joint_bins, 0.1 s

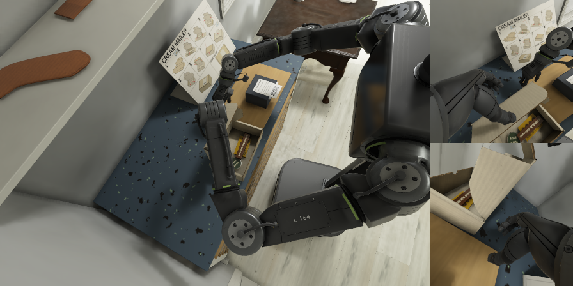R joints 47 29 -56 66 88 -61 -56, 556 -115 888, -7 6 -100, 27 96 4, 49, tips 12 8 105, 20 71 106, 5 70 106, -8 34 55, -18 33 50. L joints 69 36 -69 104 68 -71 58, 520 36 1082, -29 -30 -91, -94 25 21, 58, tips 12 -4 105, 18 -74 106, 3 -75 105, -10 -75 102, -24 -77 91. Torso joints 832. Base. Camera 313 391 1759, 25 -34 -91, -94 -31 -14

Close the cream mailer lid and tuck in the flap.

128 119 127 118 127 130 123 156 128 128 128 128 128 128 128 128 128 128 128 128 128 128 128 128 128 128 128 128 128 128 184 128 128 128 128 128 128 128 128 128 128 128 128 128 128 128 128 128 128 128
